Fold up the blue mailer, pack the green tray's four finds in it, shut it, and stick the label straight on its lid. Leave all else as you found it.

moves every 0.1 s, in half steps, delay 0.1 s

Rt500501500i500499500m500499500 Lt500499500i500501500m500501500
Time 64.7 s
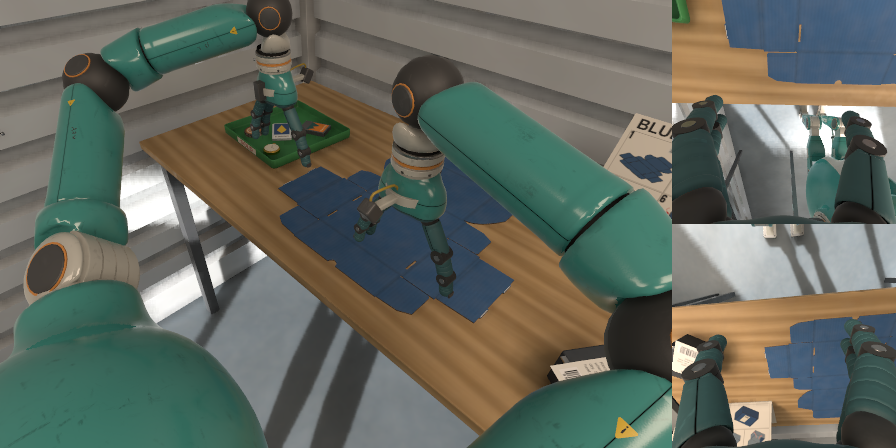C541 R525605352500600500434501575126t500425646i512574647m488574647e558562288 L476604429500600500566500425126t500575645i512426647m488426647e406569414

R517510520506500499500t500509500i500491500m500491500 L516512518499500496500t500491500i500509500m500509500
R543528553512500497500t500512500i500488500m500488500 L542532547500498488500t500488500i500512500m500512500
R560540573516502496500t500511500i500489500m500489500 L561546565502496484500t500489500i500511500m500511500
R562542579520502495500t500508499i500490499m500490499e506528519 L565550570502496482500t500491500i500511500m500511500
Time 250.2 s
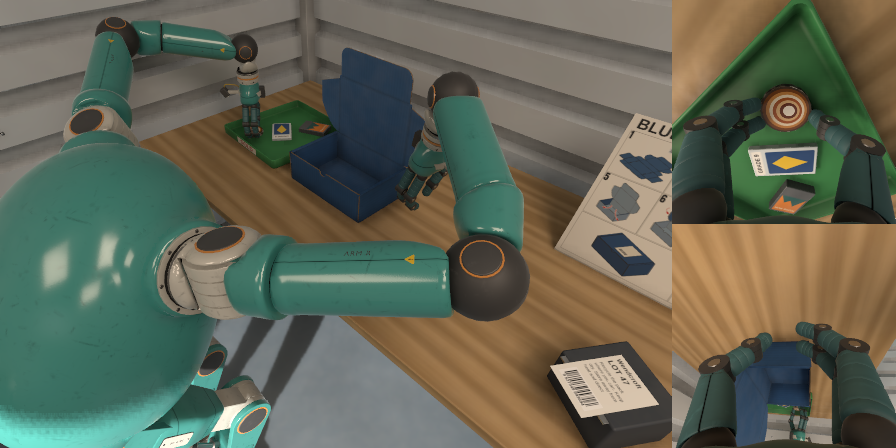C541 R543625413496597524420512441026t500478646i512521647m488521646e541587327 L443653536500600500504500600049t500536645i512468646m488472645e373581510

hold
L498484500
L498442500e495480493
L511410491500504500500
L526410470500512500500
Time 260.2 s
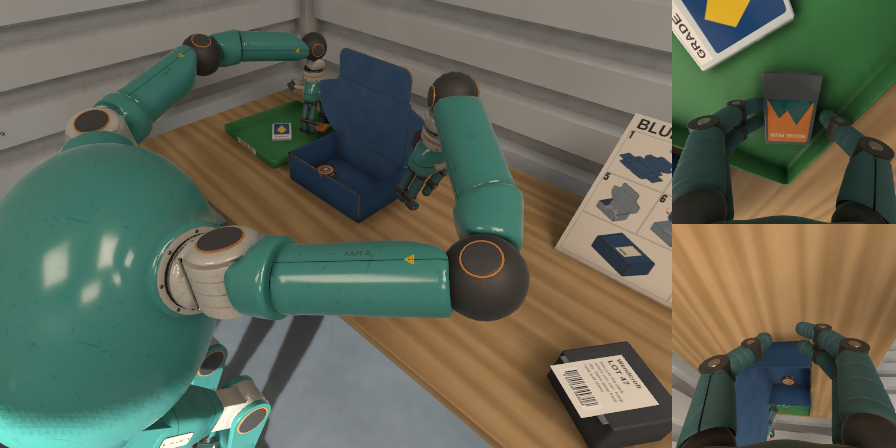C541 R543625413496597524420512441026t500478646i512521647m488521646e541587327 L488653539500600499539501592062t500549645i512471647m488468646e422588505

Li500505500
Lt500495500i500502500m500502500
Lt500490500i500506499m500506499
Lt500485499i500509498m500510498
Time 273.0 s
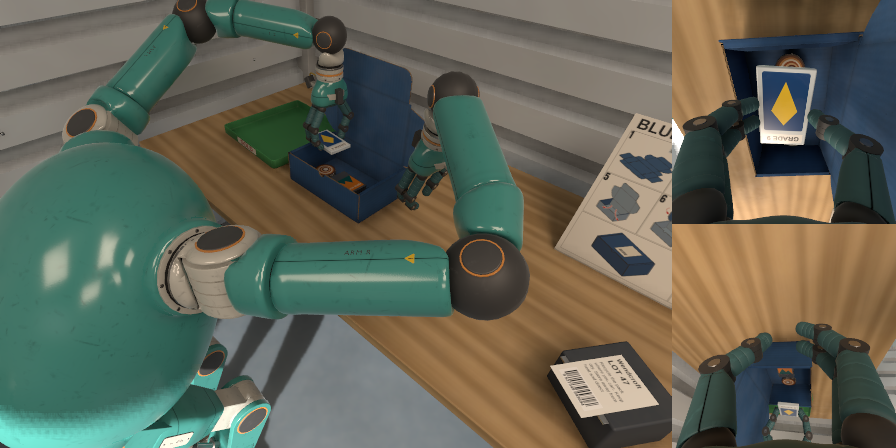C541 R543625413496597524420512441026t500478646i512521647m488521646e541587327 L503627470499600500578500563053t500535645i512465647m488465647e431566490

L545562460500486498500
L526584481
L509592495
L500578500
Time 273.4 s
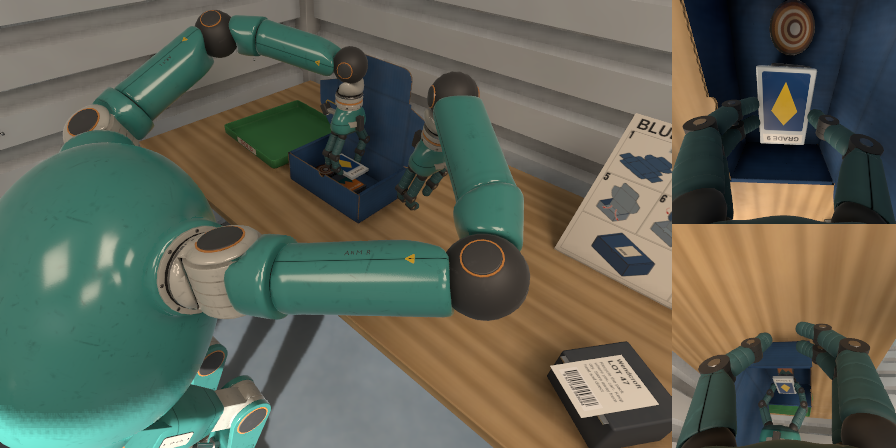C541 R543625413496597524420512441026t500478646i512521647m488521646e541587327 L510644464500600500574500568053t500535645i512465647m488465647e439573488

L498552500t500489498i500508499m500508499
L500524500t500496500i500503500m500503500
Lt500501500i500499500m500499500
Lt500502500i500498500m500498500
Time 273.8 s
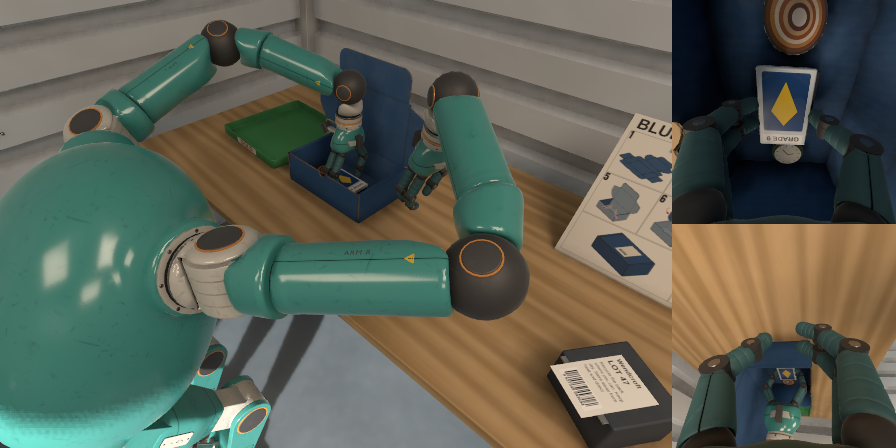C541 R543625413496597524420512441026t500478646i512521647m488521646e541587327 L510650464500600500574500568054t500536646i512465647m488465647e440576489

Lt500503500i500497500m500497500
Lt500504500i500496500m500496500
Lt500507500i500493500m500493500
Lt500507500i500495500m500495500
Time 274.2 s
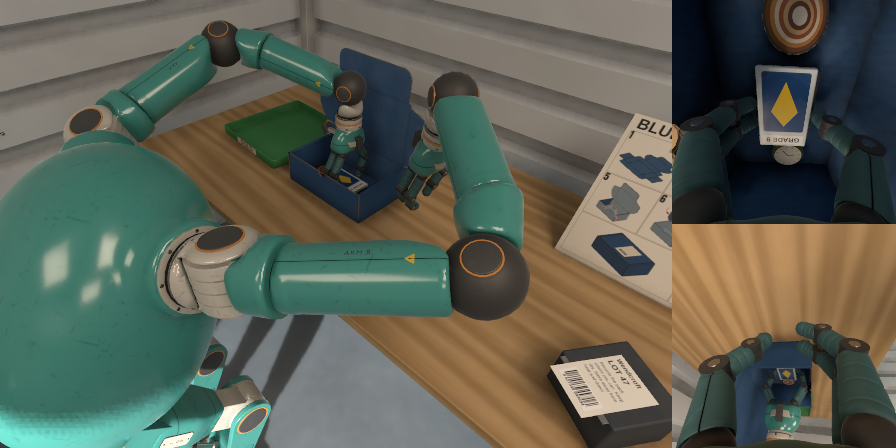C541 R543625413496597524420512441026t500478646i512521647m488521646e541587327 L510651464500600500574500568061t500540646i512462647m488462647e440577489

Lt500504500
Lt500501500
Lm500499500
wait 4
L498500500
hold
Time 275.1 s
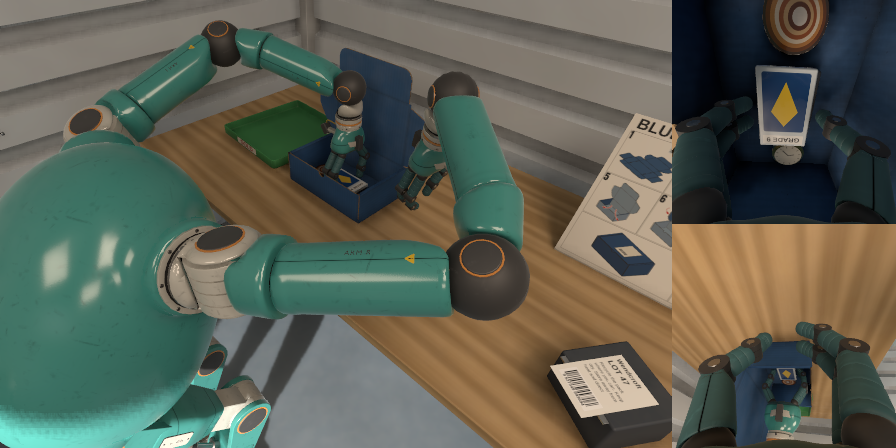C541 R543625413496597524420512441026t500478646i512521647m488521646e541587327 L510651464500600500574500568070t500545646i512458647m488457647e440577489

hold
hold
L500454500
L498410500t500496500i500504500m500504500e488454485
L494394503498500498500t500488500i500512500m500512500
